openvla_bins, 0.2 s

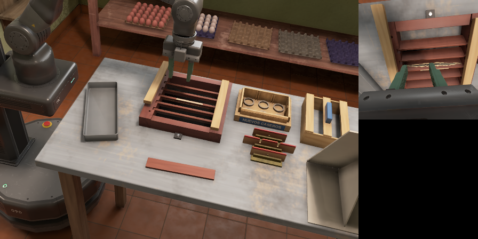R 2 -139 1182, -9 74 66, 97 21 -11, 46. Base. Camera 808, 8 -72 -69

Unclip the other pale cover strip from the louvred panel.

162 141 119 130 127 127 107 128 128 128
